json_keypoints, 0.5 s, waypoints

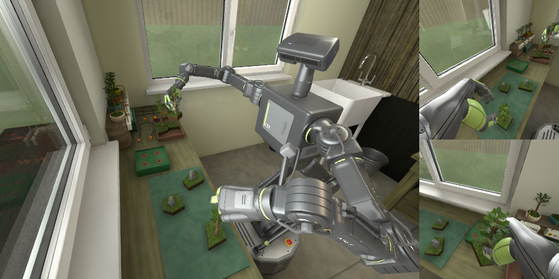R 455 -355 266, -3 52 -85, 100 6 0, 1, tips 15 38 124, 24 52 126, 6 57 125, -10 43 55, -22 42 50. L 446 283 293, -20 -42 -88, -87 49 -3, 27, tips 15 -26 124, 24 -67 125, 6 -68 125, -10 -40 66, -21 -39 60. Base. Camera 624 546 707, -31 -76 -58, -93 36 3
{"right": {"points": [458.8, -417.1, 368.4, 444.7, -355.4, 265.8, 466.1, -354.2, 265.8], "thumb": [14.8, 38.1, 123.6], "index": [23.9, 52.5, 125.7], "middle": [6.0, 56.7, 124.8], "ring": [-9.8, 43.3, 55.5], "little": [-21.7, 41.8, 50.4]}, "left": {"points": [470.7, 333.3, 398.7, 425.7, 294.1, 291.9, 466.6, 271.2, 293.4], "thumb": [14.9, -25.8, 124.1], "index": [23.8, -67.5, 125.2], "middle": [6.1, -67.8, 125.2], "ring": [-10.2, -40.2, 65.9], "little": [-21.4, -38.8, 59.7]}, "base": [0.0, 0.0, 0.000]}

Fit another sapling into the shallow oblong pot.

{"right": {"points": [419.6, -534.4, 373.8, 414.8, -473.9, 269.8, 434.7, -475.5, 269.8], "thumb": [15.4, 50.3, 119.3], "index": [22.9, 47.5, 122.6], "middle": [5.7, 49.0, 121.1], "ring": [-9.9, 43.6, 55.3], "little": [-21.1, 41.4, 50.8]}, "left": {"points": [470.5, 333.3, 398.7, 425.4, 294.1, 292.0, 466.5, 271.0, 293.5], "thumb": [15.5, -25.5, 124.1], "index": [23.8, -68.1, 125.3], "ring": [-10.3, -40.4, 65.4], "little": [-21.0, -38.8, 59.8]}, "base": [0.1, -0.2, 0.000]}
